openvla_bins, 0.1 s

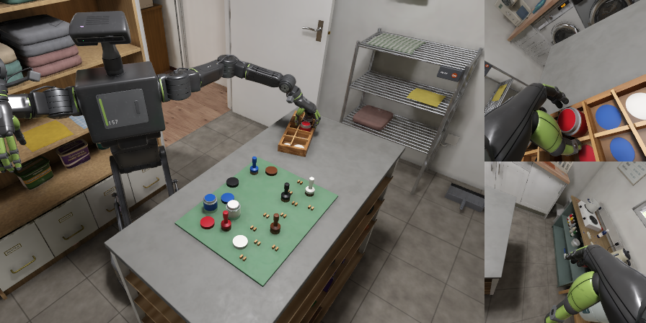R -594 -22 879, 0 78 62, 34 58 -74, 96, tips 15 -12 123, 21 106 124, 4 106 125, -13 107 122, -28 104 102. L 306 -179 1582, 1 79 62, -99 -9 13, 68, tips 15 -5 125, 24 -88 126, 6 -88 126, -10 -41 64, -22 -40 58. Base. Camera 908, 0 -78 -62

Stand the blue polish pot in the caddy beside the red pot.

128 128 128 128 128 128 255 128 128 128 128 128 128 128 128 128 128 128 128 128 128 128 126 124 119 128 130 130 179 128 128 128 128 128 128 128 128 128 128 128 128 128 128 128 128 128 128
